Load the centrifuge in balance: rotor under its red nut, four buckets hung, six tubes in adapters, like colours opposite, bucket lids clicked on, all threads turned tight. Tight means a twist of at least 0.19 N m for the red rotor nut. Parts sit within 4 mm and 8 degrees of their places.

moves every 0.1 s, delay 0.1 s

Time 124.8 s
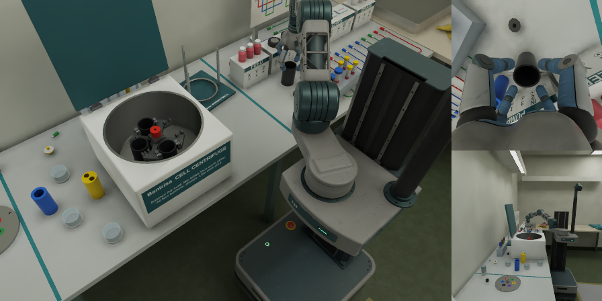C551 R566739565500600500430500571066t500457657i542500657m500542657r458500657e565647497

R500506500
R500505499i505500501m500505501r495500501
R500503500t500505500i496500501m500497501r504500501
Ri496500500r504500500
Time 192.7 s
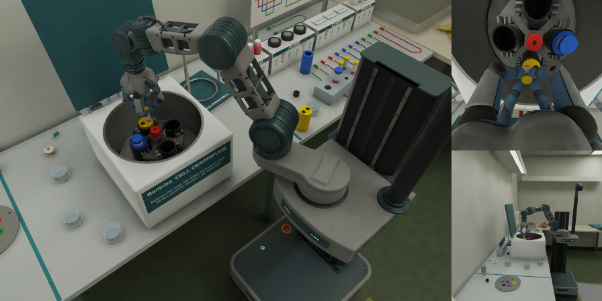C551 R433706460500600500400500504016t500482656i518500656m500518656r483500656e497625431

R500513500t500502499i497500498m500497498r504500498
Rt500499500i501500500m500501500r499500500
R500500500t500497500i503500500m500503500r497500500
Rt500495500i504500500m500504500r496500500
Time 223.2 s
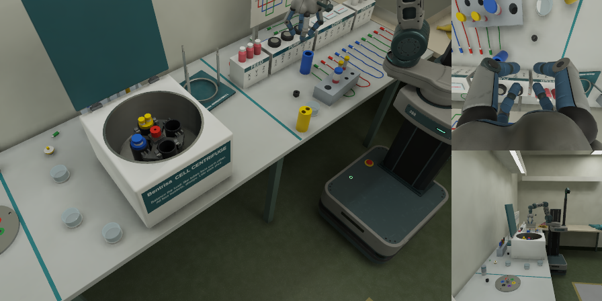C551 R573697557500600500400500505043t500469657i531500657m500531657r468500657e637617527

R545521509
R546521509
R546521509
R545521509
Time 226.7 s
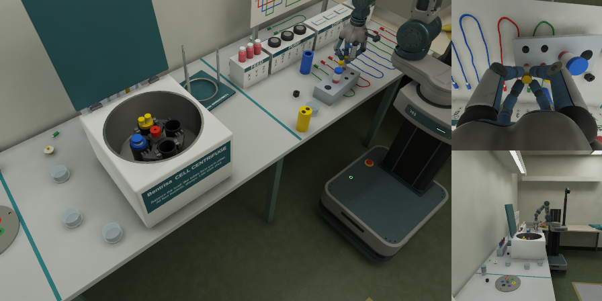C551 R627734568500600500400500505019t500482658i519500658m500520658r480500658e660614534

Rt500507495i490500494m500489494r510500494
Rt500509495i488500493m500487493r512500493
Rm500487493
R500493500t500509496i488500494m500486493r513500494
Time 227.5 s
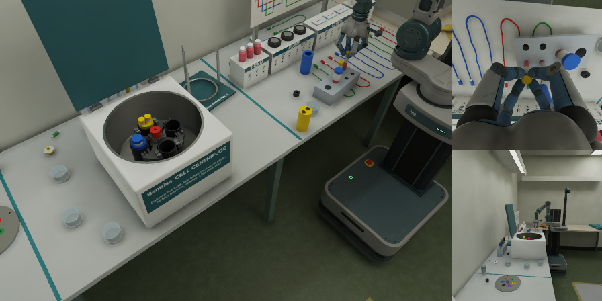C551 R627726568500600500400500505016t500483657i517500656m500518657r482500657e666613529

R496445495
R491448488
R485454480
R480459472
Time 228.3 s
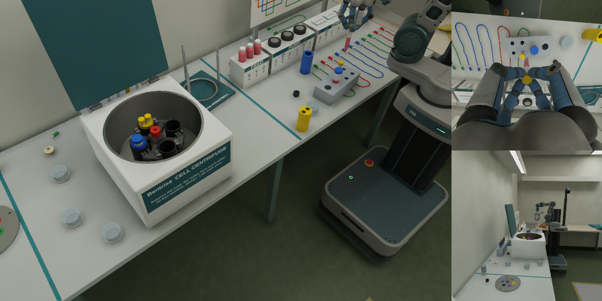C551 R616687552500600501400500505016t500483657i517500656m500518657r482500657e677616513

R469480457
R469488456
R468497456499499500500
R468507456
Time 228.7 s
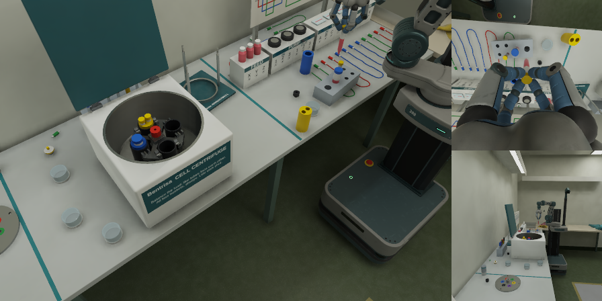C551 R603678534500600501400500505016t500483657i517500656m500518657r482500657e671615510

R469517458
R471525460
R473529461
R473531463
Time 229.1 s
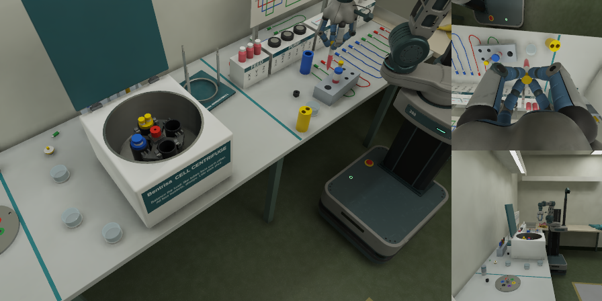C551 R590684516501600500400501504016t500483657i517500656m500518657r482500657e661614507

R473533463
R475533466t500508496m500485492r513500493
R480531471
R486528481
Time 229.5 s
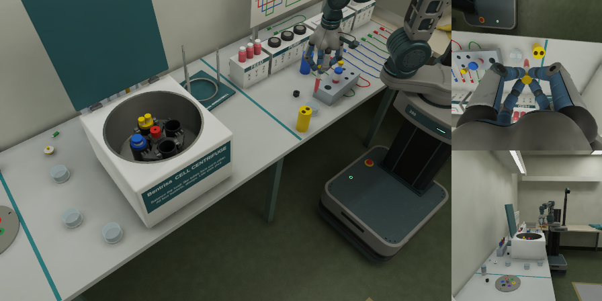C551 R578699499501600500400501504016t500483657i517500656m500518657r482500657e645613501

R494526492
R498519498e492501503
R500509501
hold
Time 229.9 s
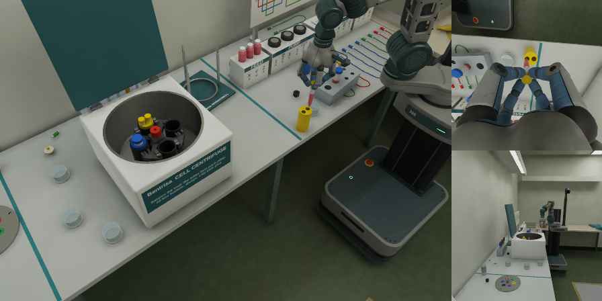C551 R575708495501600500400501504016t500483657i517500656m500518657r482500657e641614500

hold
hold
R500500500
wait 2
R499502500
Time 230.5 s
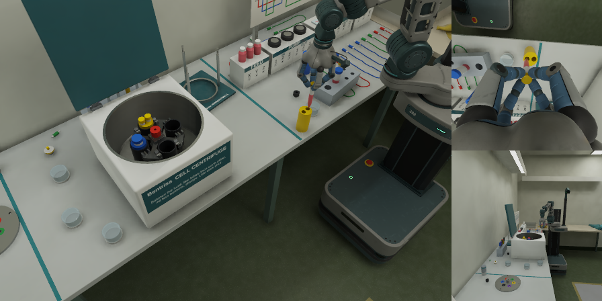C551 R575709495500600500400500504016t500483657i517500656m500518657r482500657e641614501

R498506499
R498515499
R500523500
R500529501
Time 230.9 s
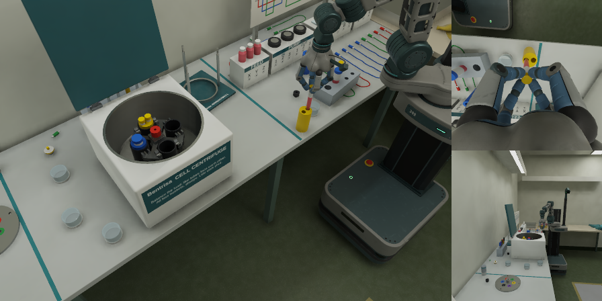C551 R575715495500600500400500504016t500483657i517500656m500518657r482500657e637614500

R500530500
R501531500
R501530500
R501527500
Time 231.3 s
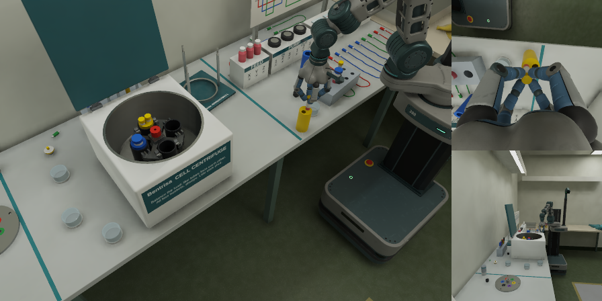C551 R575726495501600500400501504016t500483657i517500656m500518657r482500657e631616500

R500522500t500506497i491500496m500489494r510500495
R500512500t500502499i497500499m500496498r503500499
Rt500499500i501500500m500501500r499500500
R500500500t500497500i503500500m500503500r497500500
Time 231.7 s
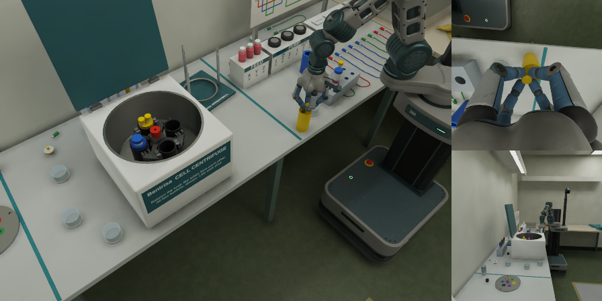C551 R575734495500600500400500504018t500482657i518500657m500519657r481500657e625618499

Rt500495500i505500500m500505500r495500500
Rt500493500i507500500m500506500r494500500
Rt500495500i505500500m500504500r496500500
hold
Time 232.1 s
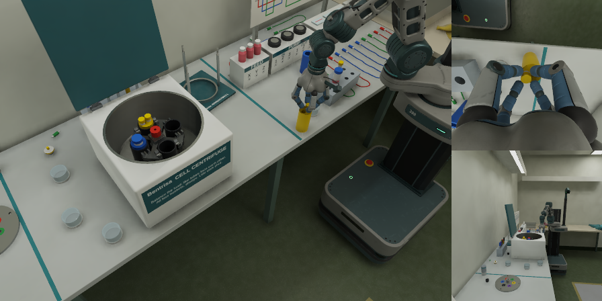C551 R575734495500600500400500504029t500476657i524500657m500524657r476500657e625618499

hold
R500487500
R501474501t500494500i506500500m500506500r494500500
R504470504500499500500i506500501
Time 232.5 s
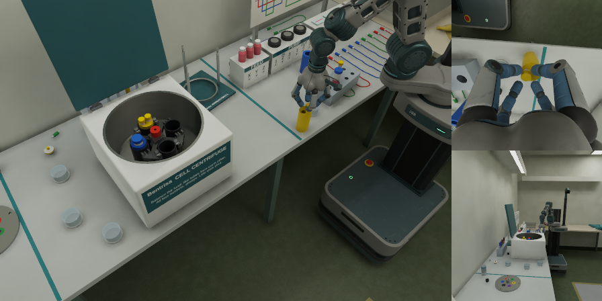C551 R575729495500600500400500504034t500473657i526500657m500526657r474500657e629616500

R507473510500498500500
R513474521500497500500
R521474531500495500500i501500500
R525474536500494500500
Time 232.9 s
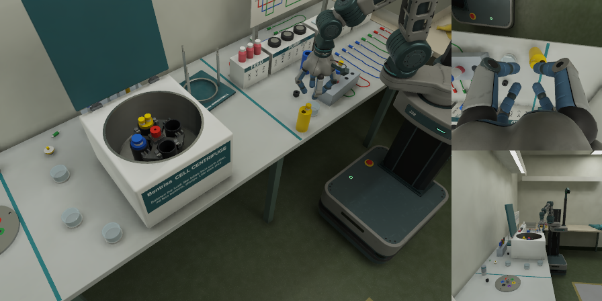C551 R579719501500600500400500501043t500469657i531500658m500531657r469500657e638614502

R526475538501493499500
R526477539501493499500
R527481540500493499500e532501516
R527487540500493499500
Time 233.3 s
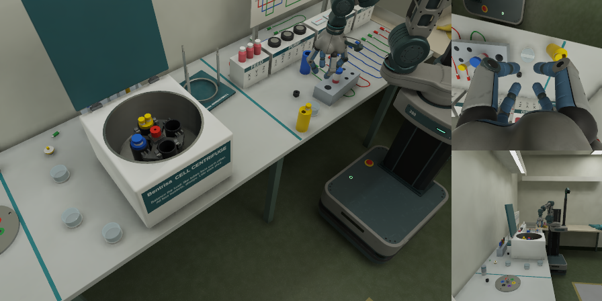C551 R592707520499600500401499489043t500469657i531500658m500531657r469500657e657613510

R527494540500493499500
R527503539500493499500
R527511540501493500500
R527518540501493500500
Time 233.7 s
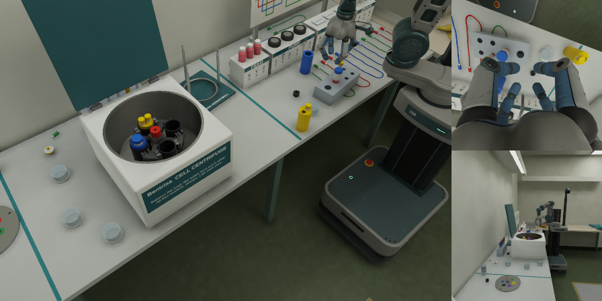C551 R602707535500600500402500480043t500469657i531500658m500531657r469500657e664614514

R526522539500493500500
R526524539500494499500
R525524537501494499500
R521523531501495500500
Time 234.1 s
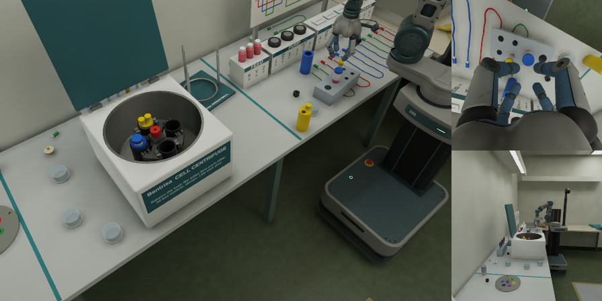C551 R613717552500600499404500470043t500469657i531500658m500531657r469500657e666613521

R516521523501496500500
R509520513
R503519504
R500512500
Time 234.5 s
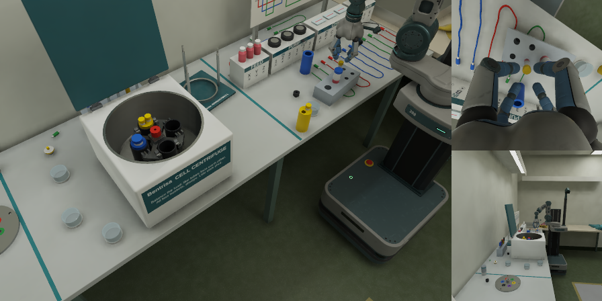C551 R619726560500600500406500466043t500469657i531500658m500531657r469500657e663613528

hold
hold
hold
hold
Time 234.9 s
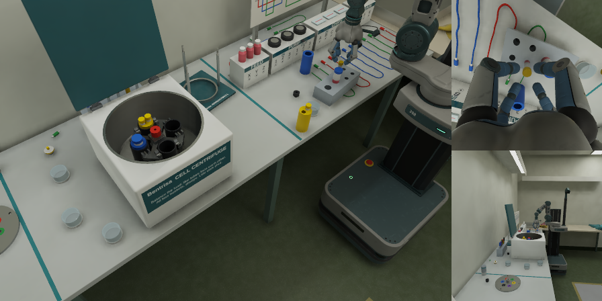C551 R619728560500600500406500466043t500469657i531500658m500531657r469500657e661613529

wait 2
R500501500t500504500i495500500m500496500r504500500
R500504499
R501505499t500504500i495500500m500496500
R501505500t500501500i498500499m500499500r501500500
R500506500t500503499i493500497m500494498r506500498
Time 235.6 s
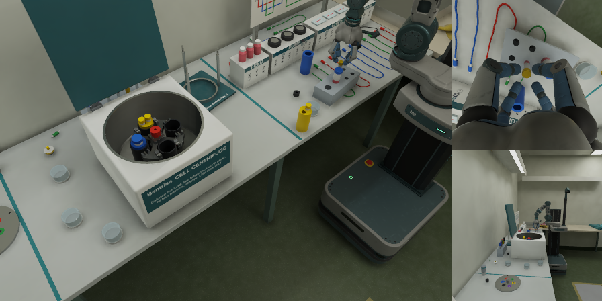C551 R619729560500600500406501466036t500473657i527500658m500528657r472500657e660613529

R500506500t500501500i497500499m500498500r502500500
R500505500t500504499i493500498m500493498r507500498
R500505500t500507498i489500496m500489496r511500496
R500506500t500501500i500500501m500499500r501500500
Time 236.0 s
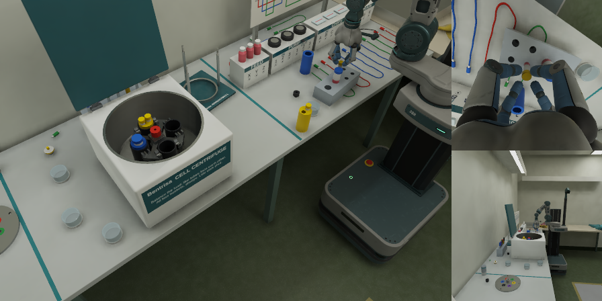C551 R619732560500600500406501466030t500475657i522500656m500524656r476500656e658614531

R500506500t500497502i507500503m500505503r495500503
R500504500t500501502i507500503m500506503
R500502500m500504502r496500502
Rt500505500
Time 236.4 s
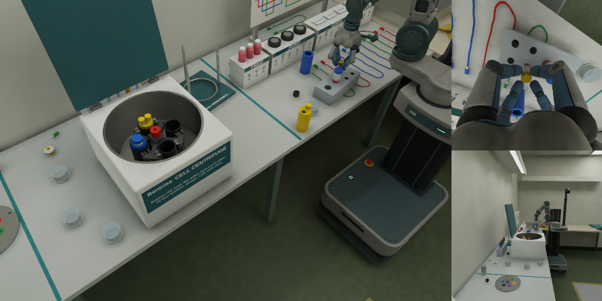C551 R619734560500600500406500466028t500476657i523500657m500523657r476500657e657614532

Rt500505500
Rt500502499i497500499m500496498r505500498
Rt500505497i491500497m500490496r511500496
Rt500502500i496500500m500495500r505500500
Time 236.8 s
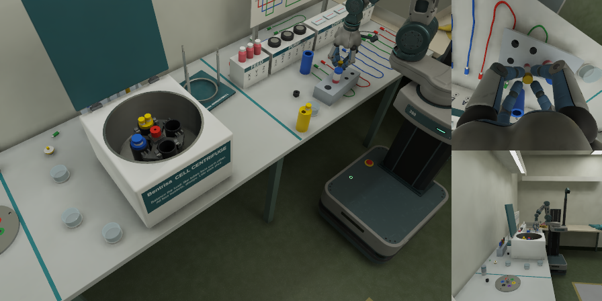C551 R619734560500600500406500466023t500482657i523500657m500524657r476500657e657614532

Rt500498501i498500501m500503501r502500501
Rt500499500i501500500m500499500r499500500
R500493500t500504497i494500497m500493496r505500497
R500481500t500508496i489500494m500487494r511500494
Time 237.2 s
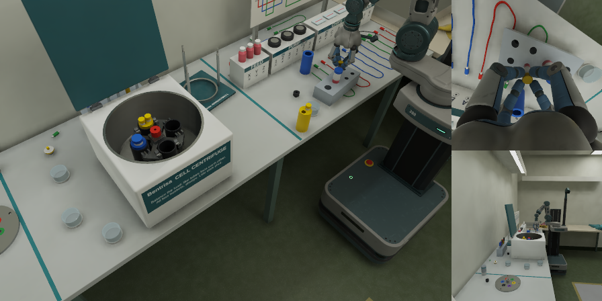C551 R619734560500600500406500466021t500482657i520500657m500522657r481500657e657614532

R500467500t500508496i488500494m500487494r512500494
R500456500r510500495
R498450497i490500495m500489495e530501482
R495450493499501500500
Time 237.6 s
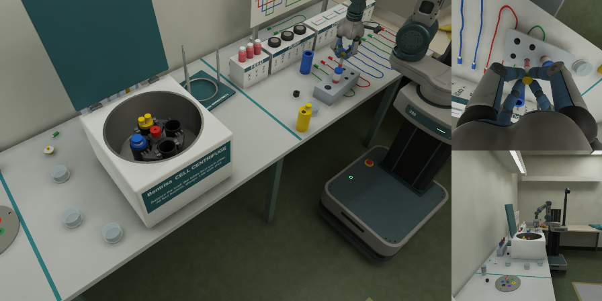C551 R619721560500600501406500466016t500484656i518500655m500519656r482500655e666613525

R492452488499502500500t500506497
R486455481500503500500
R482458475500504500500
R479461470499505499500
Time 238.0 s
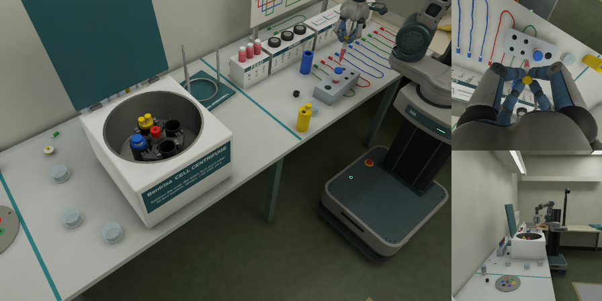C551 R615701555499600501405500468016t500484656i518500655m500520656r482500655e675615518

R477465468499505499500
R475468465499506500500
R474472463500506500500
R473476461500506500500
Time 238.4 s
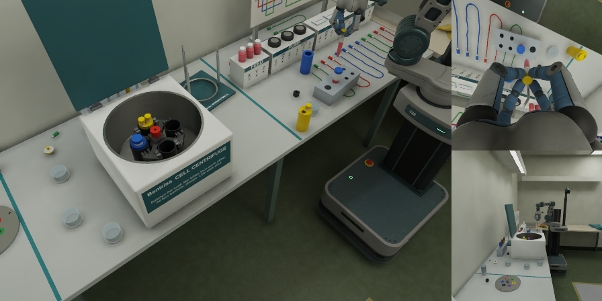C551 R606685542500600500403500476016t500484656i518500655m500520656r482500655e673615514

R471484458499506500500
R470493457499507500500
R470503457500507500500
R470512458500507500500
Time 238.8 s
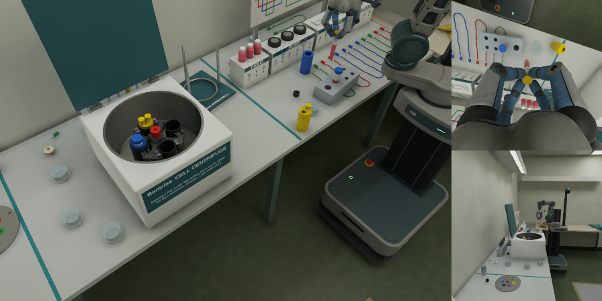C551 R594678524500600500401500485016t500484656i518500655m500520656r482500655e665614510

R471519460500506500500
R473524462499506501500
R474526462499506501500
R474527463499506501500e471500490
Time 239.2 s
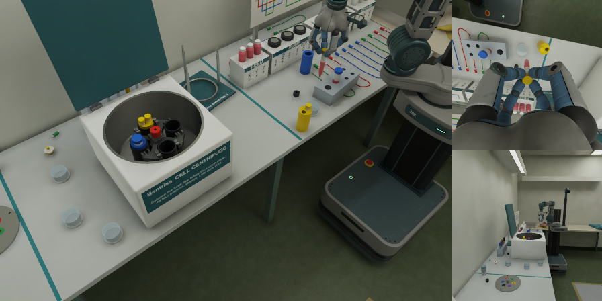C551 R581687505500600500400500496016t500484656i518500655m500520656r482500655e651613503

R477528467500505501500
R482528475500504501500
R489526484500503501500
R495524493
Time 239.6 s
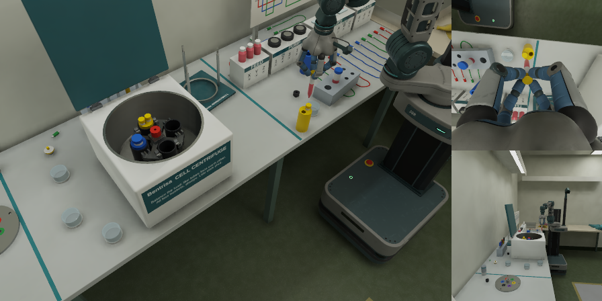C551 R572698492500600501400500504016t500484656i518500655m500520656r482500655e640614499

R499517499
R500508501
hold
hold
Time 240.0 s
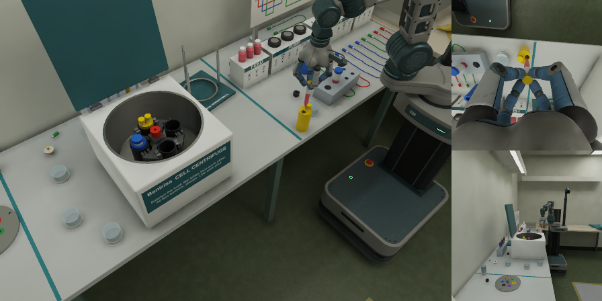C551 R571704491500600501400500504016t500484656i518500655m500520656r482500655e638614499

hold
hold
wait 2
R500502499
R499506499
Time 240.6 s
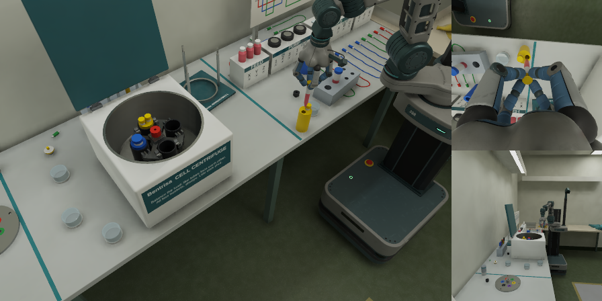C551 R571704491500600500400500504016t500484656i518500655m500520656r482500655e639614499

R499515499
R499524500
R500530500
R500531500
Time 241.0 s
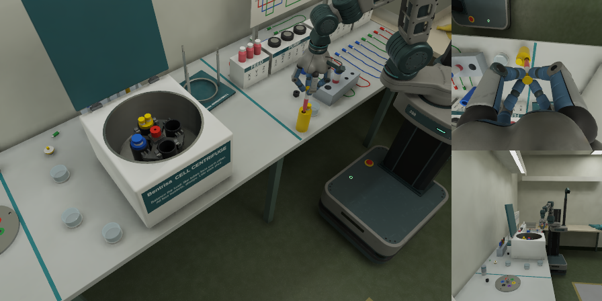C551 R571712491500600501400500504016t500484656i518500655m500520656r482500655e636615498

R501531500
R501531500
R500528500
R500523500t500505498i492500496m500491496r507500496
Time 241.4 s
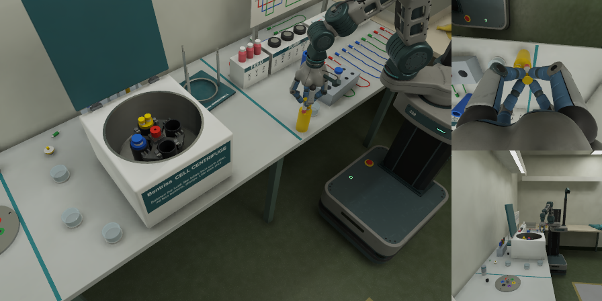C551 R571725491500600501400500504016t500484656i518500655m500520656r482500655e629616498

R500513500t500502500i497500499m500497499r502500499
Rt500499500i501500500m500501500r499500500
Rt500497500i503500500m500503500r497500500
Rt500497500i503500500m500503500r497500500
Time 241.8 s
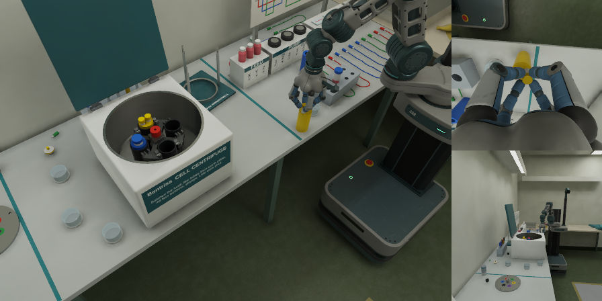C551 R571730491500600500400500504019t500483656i519500656m500521656r481500656e625618497

R500500500
Rt500496500i502500500m500501500
R500500500500501500500t500496501i503500501m500501501r497500501
Rt500496501i503500501m500502501
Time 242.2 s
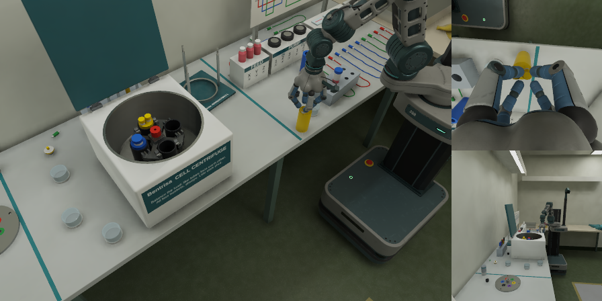C551 R571730491500600500400500504025t500479656i522500656m500523656r478500656e625618497

Rt500497501r497500501
Ri502500501r498500501
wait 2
R501488500
R501477501t500493500i507500500m500507500r493500500
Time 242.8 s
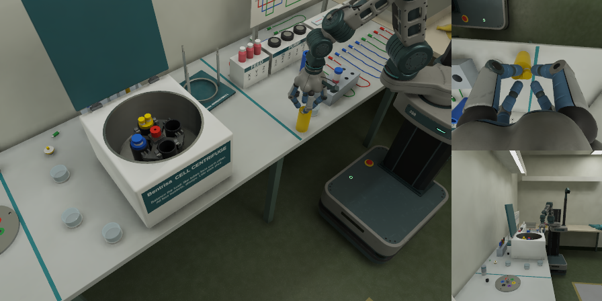C551 R571730491500600500400500505030t500475657i525500657m500525657r475500657e625618497

R503476504t500487500i513500500m500513500r487500500
R506483509t500489500
R514491519i507500500
R522497529
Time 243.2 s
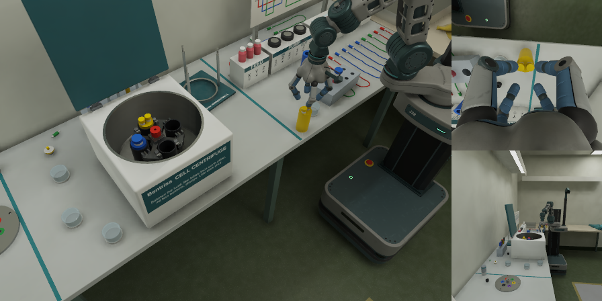C551 R574721495499600501400499505054t500463657i537500657m500537657r463500657e634615500

R528500536
R530501540
R531501541e526497522
R532501541500500499500e526498521
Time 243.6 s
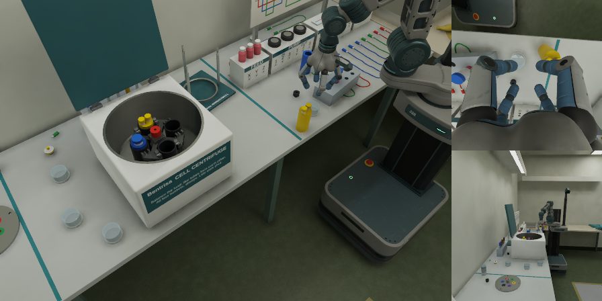C551 R585721509499600500400499505056t500463657i537500657m500538657r462500657e642614505

R532501542
R532502541
R532502541
R531502541
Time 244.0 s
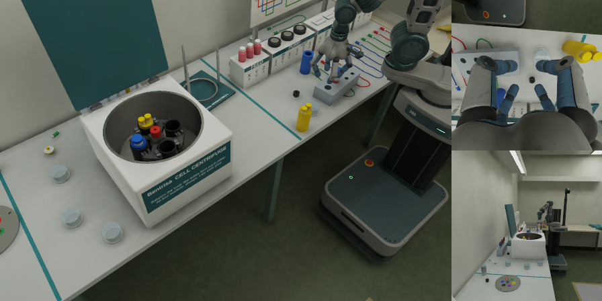C551 R598722527500600500400500505056t500463657i537500657m500538657r462500657e653613513

R530502540
R528502537
R523504530
R516508521e505500514
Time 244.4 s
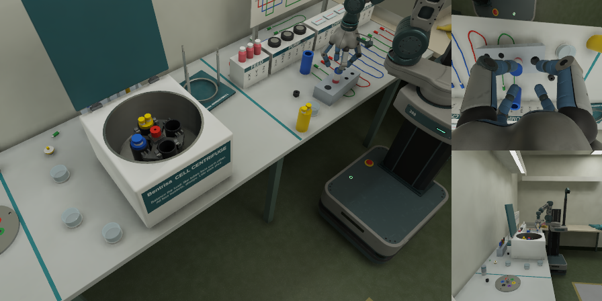C551 R611723543500600500400500505056t500463657i537500657m500538657r462500657e662613518

R508513510e499500520
R503516504e495500520
R500511500500500500500
hold
